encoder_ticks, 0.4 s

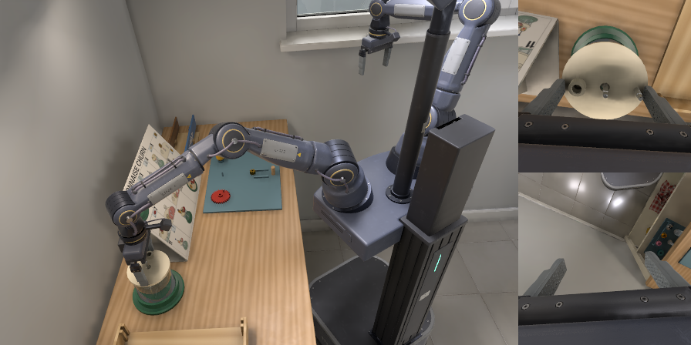R joints 2 4 15 98 -21 83 16, 381 -230 338, 0 0 -100, 0 100 0, 110. L joints 66 46 -42 43 30 78 -29, 140 797 139, 0 0 -100, -90 43 0, 108. Torso joints 580. Base. Camera -600 794 1001, 68 -34 -65, -50 -86 -7
2068,2091,2214,3165,1814,2996,2232,110,2799,2568,1570,2541,2392,2935,1719,108,580,0,0,2048

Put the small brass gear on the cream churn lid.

2069,2091,2213,3165,1814,2995,2232,110,2796,2516,1573,2502,2364,3016,1679,108,580,0,0,2048
